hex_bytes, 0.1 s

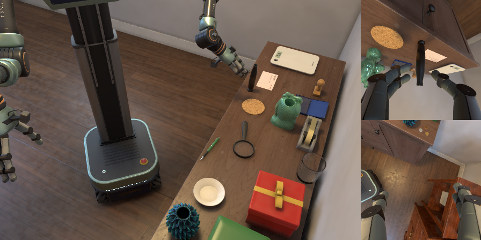R -411 662 479, 24 93 -28, -11 -26 -96, 126, tips 0 -75 146, 12 74 147, -12 74 147. L 276 833 1081, 73 68 6, -7 0 100, 42, tips 0 30 145, 12 -29 147, -12 -29 147. Camera 964, 0 73 68, 100 0 0

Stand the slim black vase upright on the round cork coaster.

8008008008008008000008008008008008008008008008008017FD836800800800A9F800800800800800800800800800
